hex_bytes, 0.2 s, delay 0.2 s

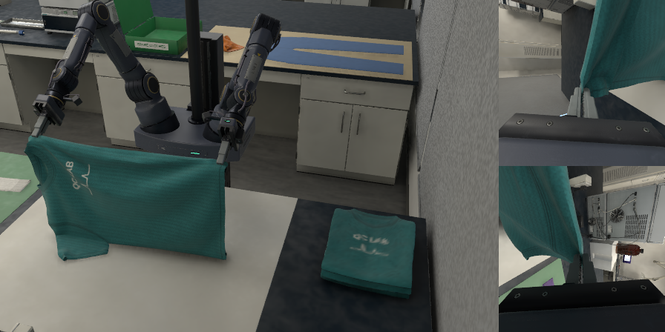R -675 767 1408, -23 49 -84, -13 -87 -47, 3. L -79 766 1247, -24 48 -84, 13 87 47, 3. Base. Camera 1128, 0 53 85, 100 0 0

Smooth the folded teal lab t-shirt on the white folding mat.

7FE68479A83A7F37FAFAD81197E7A67D17E77F8FE0800800800
